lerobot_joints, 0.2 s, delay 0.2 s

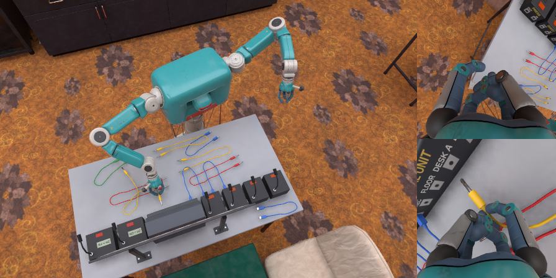R joints 33 92 -66 124 -144 47 80, 399 -456 38, 51 -10 -85, -84 17 -52, 0, tips 0 17 97, 7 0 121, 0 -16 71, -8 0 121. L joints 82 118 -72 129 -70 63 6, 361 415 293, 38 -17 -91, 82 -38 42, 0, tips 0 -17 97, 12 0 123, 0 16 72, -12 0 123. Torso joints 498. Base. Camera 960 -478 1659, -39 25 -88, 51 86 1
{"right_j1.pos": 33.0, "right_j2.pos": 92.4, "right_j3.pos": -65.6, "right_j4.pos": 124.1, "right_j5.pos": -143.9, "right_j6.pos": 47.0, "right_j7.pos": 79.9, "right_grip.pos": 0, "right_thumb_x.pos": 0.0, "right_thumb_y.pos": 17.0, "right_thumb_z.pos": 96.6, "right_index_x.pos": 6.9, "right_index_y.pos": 0.0, "right_index_z.pos": 120.6, "right_middle_x.pos": 0.0, "right_middle_y.pos": -15.6, "right_middle_z.pos": 71.3, "right_ring_x.pos": -8.0, "right_ring_y.pos": 0.0, "right_ring_z.pos": 121.2, "left_j1.pos": 81.6, "left_j2.pos": 117.7, "left_j3.pos": -71.6, "left_j4.pos": 129.0, "left_j5.pos": -70.5, "left_j6.pos": 63.2, "left_j7.pos": 5.8, "left_grip.pos": 0, "left_thumb_x.pos": 0.0, "left_thumb_y.pos": -16.6, "left_thumb_z.pos": 96.7, "left_index_x.pos": 11.7, "left_index_y.pos": 0.0, "left_index_z.pos": 123.1, "left_middle_x.pos": 0.0, "left_middle_y.pos": 15.5, "left_middle_z.pos": 72.1, "left_ring_x.pos": -11.7, "left_ring_y.pos": 0.0, "left_ring_z.pos": 123.1, "t1.pos": 497.8, "forward.pos": 0.0, "left.pos": 0.0, "turn_left.pos": 0.0}

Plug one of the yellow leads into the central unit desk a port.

{"right_j1.pos": 33.6, "right_j2.pos": 90.2, "right_j3.pos": -65.1, "right_j4.pos": 121.2, "right_j5.pos": -143.7, "right_j6.pos": 47.3, "right_j7.pos": 79.5, "right_grip.pos": 0, "right_thumb_x.pos": 0.0, "right_thumb_y.pos": 23.4, "right_thumb_z.pos": 85.4, "right_index_x.pos": -1.3, "right_index_y.pos": 0.0, "right_index_z.pos": 115.7, "right_middle_x.pos": 0.0, "right_middle_y.pos": -16.6, "right_middle_z.pos": 77.7, "right_ring_x.pos": 1.3, "right_ring_y.pos": 0.0, "right_ring_z.pos": 115.5, "left_j1.pos": 81.6, "left_j2.pos": 117.6, "left_j3.pos": -71.6, "left_j4.pos": 128.9, "left_j5.pos": -70.5, "left_j6.pos": 63.3, "left_j7.pos": 5.9, "left_grip.pos": 0, "left_thumb_x.pos": 0.0, "left_thumb_y.pos": -23.8, "left_thumb_z.pos": 84.5, "left_index_x.pos": 11.5, "left_index_y.pos": 0.0, "left_index_z.pos": 123.2, "left_middle_x.pos": 0.0, "left_middle_y.pos": 16.7, "left_middle_z.pos": 77.0, "left_ring_x.pos": -11.5, "left_ring_y.pos": 0.0, "left_ring_z.pos": 123.1, "t1.pos": 497.8, "forward.pos": 0.0, "left.pos": 0.0, "turn_left.pos": 0.0}
